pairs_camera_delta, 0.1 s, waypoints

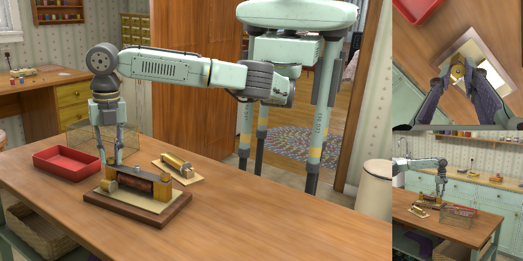R -218 65 879, -2 93 36, 94 -10 33, 23. Base. Camera 1331, 2 -93 -36

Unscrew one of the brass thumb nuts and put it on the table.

position x=+0 y=-1 z=+0 rotation rx=+0.6 ry=-24.4 rz=-9.0 grip=+11 | base forward=+0 left=+1 turn_left=+0.0
